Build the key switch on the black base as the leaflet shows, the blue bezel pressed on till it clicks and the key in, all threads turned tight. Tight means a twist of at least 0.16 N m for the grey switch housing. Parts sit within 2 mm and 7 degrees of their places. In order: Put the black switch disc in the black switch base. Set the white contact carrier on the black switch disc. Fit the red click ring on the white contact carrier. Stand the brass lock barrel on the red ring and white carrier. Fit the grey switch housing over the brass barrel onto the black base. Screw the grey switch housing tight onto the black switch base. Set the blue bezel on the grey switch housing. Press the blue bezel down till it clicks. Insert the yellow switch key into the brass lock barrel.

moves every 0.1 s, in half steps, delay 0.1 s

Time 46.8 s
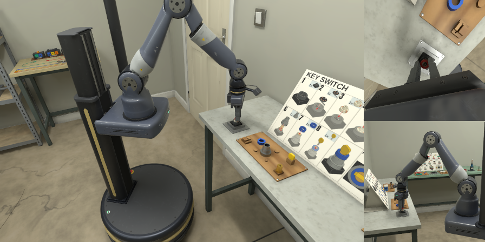C533 R556643466508600497467500406022e495522475

R494500501498500496500
R496500500496500491500
R497500501496500488500
R498500499494500482500
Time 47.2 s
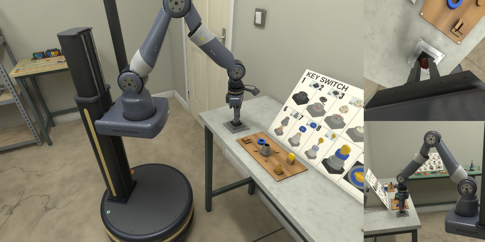C533 R556644466513599495467499406022e494521475

R498502499491500476500
R498502499491500476500
R500502500492500479500
R500502500496500488500
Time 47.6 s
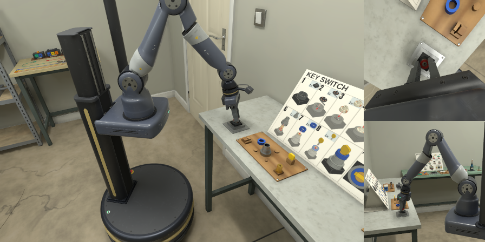C533 R556644466528595489467499406022e491519477

R498502499
R498502499
hold
hold
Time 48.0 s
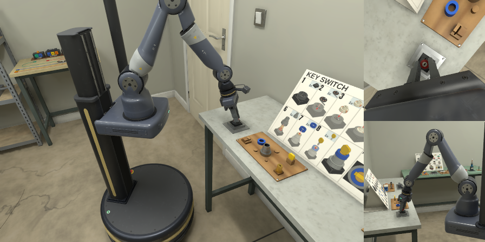C533 R556645466532594488467499406022e491519477

hold
R498500499500500500510
hold
hold
hold
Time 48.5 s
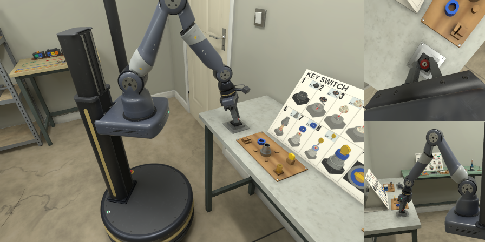C533 R556645466532594488467499406032e491519477

hold
hold
R500488500
R501476494500500500497
R506468471
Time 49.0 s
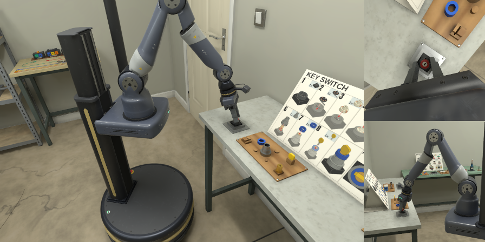C533 R556643466531594488467499406029e490518477

R514468443501502498500
R521478417
R524488404
R527494396498502499500
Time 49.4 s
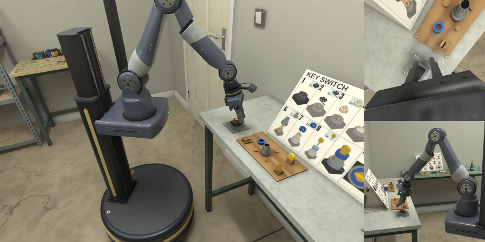C533 R561638450532594488466500406029e489518469

R527496399
R527496399500502500500
R527496396501502498500
R525496398499502497500
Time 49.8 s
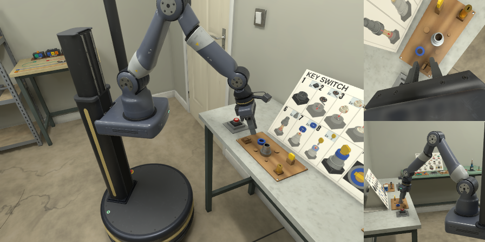C533 R567637427532594488465500406029e492523458

R525498398498502499500
R526498401498502499500
R526498401498502499500
R525500403
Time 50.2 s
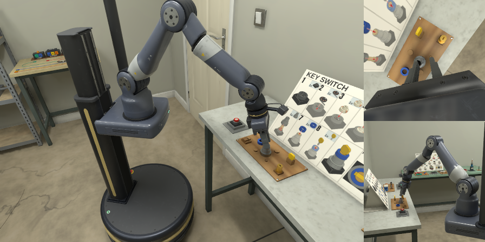C533 R573637405533594487464500407029e496531447

R524506411501502498500
R516514437
R508518465
R502510485
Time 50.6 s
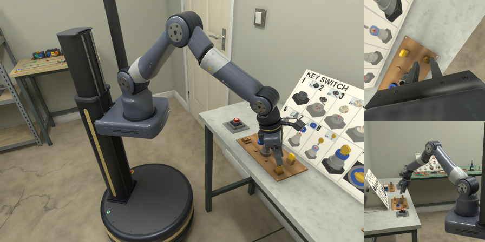C533 R577639391533594488463501407029e499539439

hold
R499498502
hold
hold
hold
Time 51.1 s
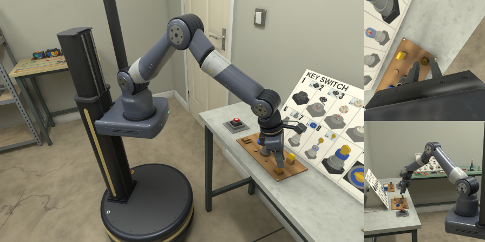C533 R577640390533594487463500407029e499540439

hold
R498496503
hold
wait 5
R500514500
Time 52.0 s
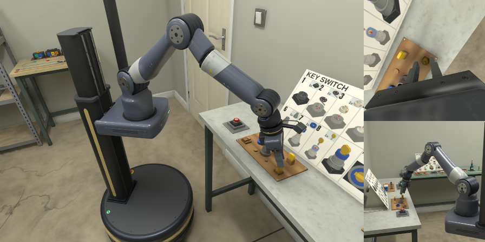C533 R577640390533594487463500407029e499540439

R500530500
R499532502
R497526501
R497512501498500499500
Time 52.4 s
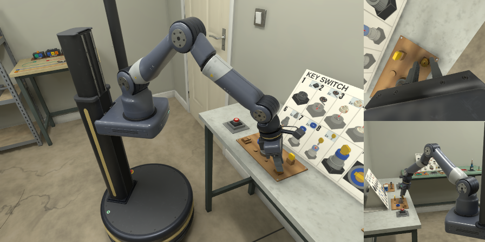C533 R577646390533594487463500407029e501543438

R497504501
hold
R499498502500500500480
hold
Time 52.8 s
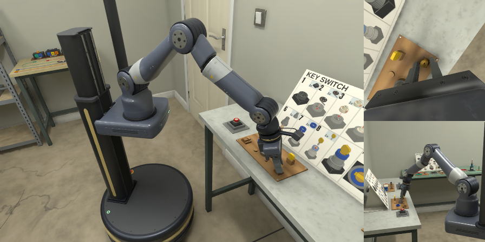C533 R577647390533593487463500407029e501543438

hold
hold
hold
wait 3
R498488499
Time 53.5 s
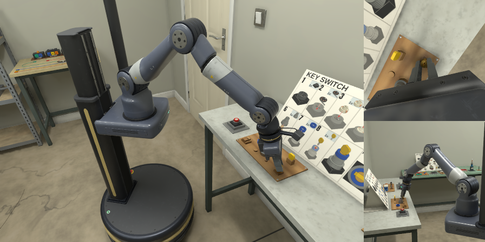C533 R577647390533593487463500407017e501543438

R497474501
R494454513
R490442531
R483448558
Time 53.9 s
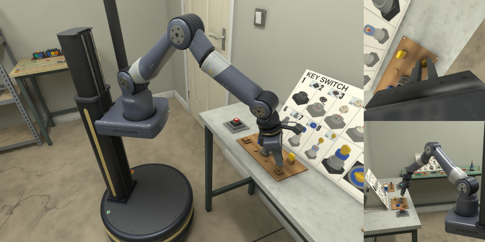C533 R576639393533593487463500407017e498537441

R476464581
R473480594
R472490595
R472494595
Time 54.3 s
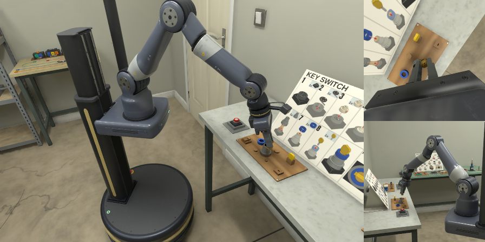C533 R571634412534593486463500407017e493526452

R473494594
R473496594
R473496594
R473496594
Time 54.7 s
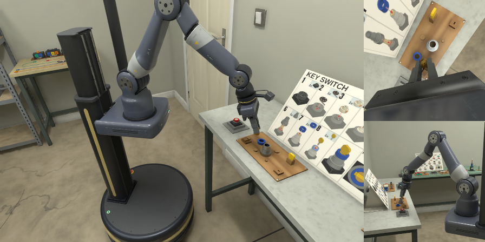C533 R565633433533593486463500407017e489520463

R471494593
R471496593
R473498594
R475502586
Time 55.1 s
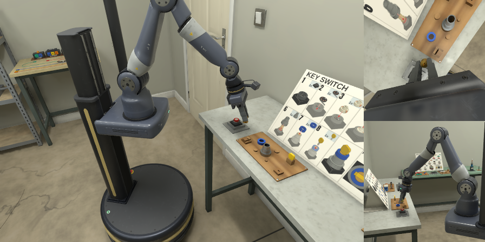C533 R559633454534593486463500407017e484515473

R476508577
R482514555
R490518531
R495512511500500500500
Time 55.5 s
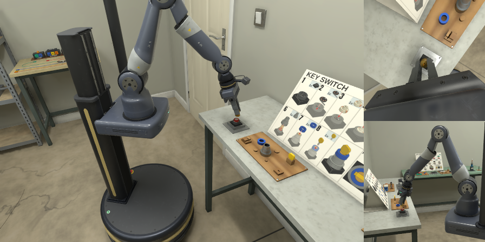C533 R556635466533593487463500407017e484515478

hold
R498498499
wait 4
R499500497
hold
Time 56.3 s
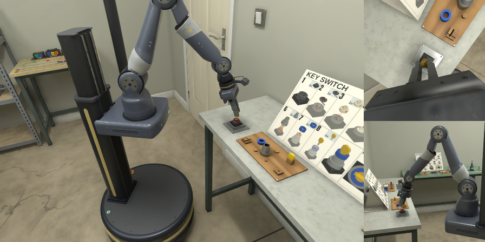C533 R555636467533593486463500407017e484515478

hold
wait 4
R498506499
R497512501
R497512501
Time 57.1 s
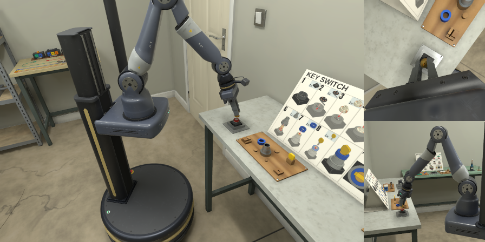C533 R555637466533593486463500407017e485515478

R497508501
R498506499
R498504499
R498504499
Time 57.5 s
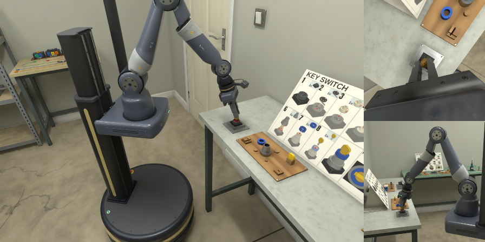C533 R555639467533593486463500407017e487516478

R498504499
R498504499
R498504499
hold
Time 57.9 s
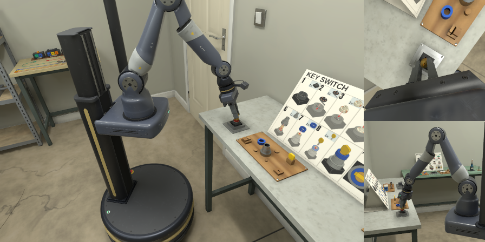C533 R555640467533593486463500407017e488517478

R500500500
hold
hold
R498500499500498500511
hold
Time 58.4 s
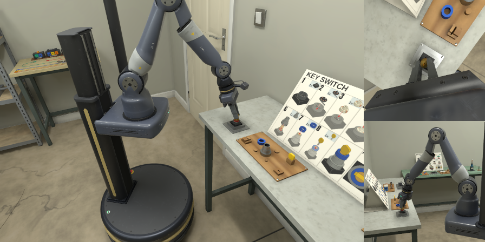C533 R555641467533593486463500407018e488517478

hold
hold
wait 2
R500480500
R499460497500502500524
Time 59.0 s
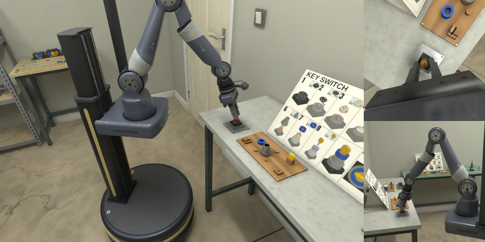C533 R556639467533593487463500407028e487516478

R503446483502506504500
R510446464505510508500
R521458440508514510500
R529474419509518512500
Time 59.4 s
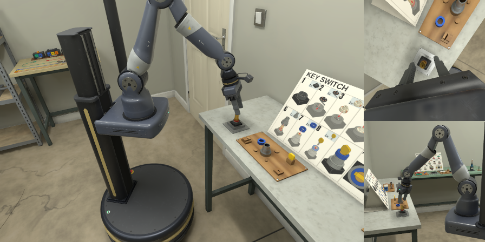C533 R558628459528595488457501410052e482514475

R531490409510520514500
R531498409510522514500
R529498407509522515500
R530500406509522515500
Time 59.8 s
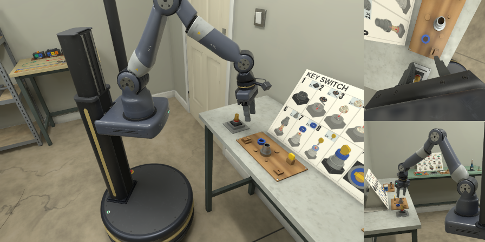C533 R565627439515598492443502418052e491520465

R531506409509522515500
R530514410509520512500
R524532423507518511500
R518546441505516510500
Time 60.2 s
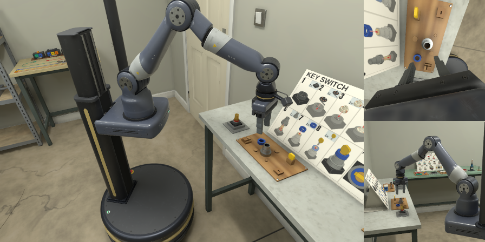C533 R571631420504600498431501428052e501533453

R511544467504510505500
R503532488502504501500
R498518499
hold
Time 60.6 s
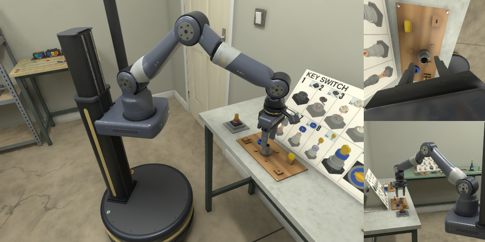C533 R573639415501600500427501431052e506540449

R499498502
hold
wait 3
R496498502
hold
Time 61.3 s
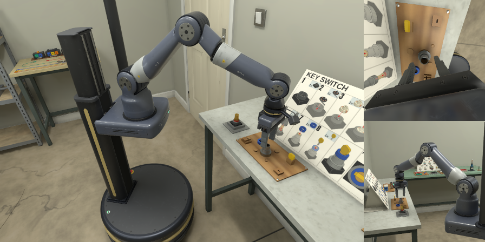C533 R573639416501600500427501431052e505540449

hold
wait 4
R498512499
R500530500
R499544502
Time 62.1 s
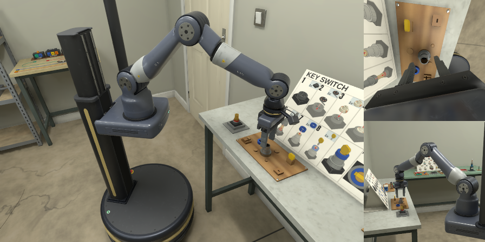C533 R573641416501600499427501431052e506541448

R496548502
R497542501
R497528501
R498512499
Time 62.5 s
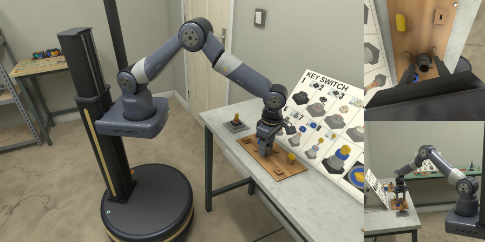C533 R573650416501600500427500431052e509546447

hold
hold
R499498502500500500482
hold
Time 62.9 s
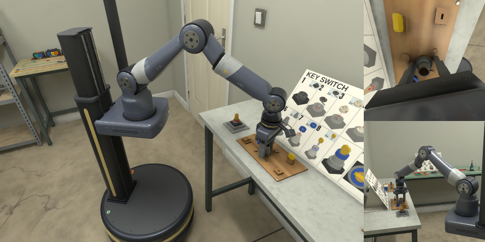C533 R573651416501600500427500431051e509546447

hold
hold
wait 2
R498490499
R497482501500500500504
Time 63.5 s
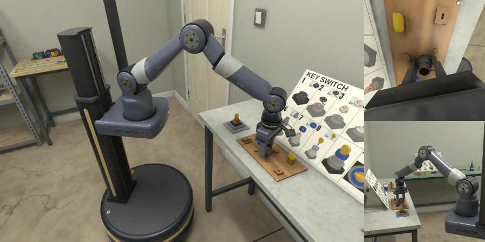C533 R573651416501600500427500431040e509546447

R495472509498494499500
R492466521499486497500
R484460544499472494500
R476458565498460492500
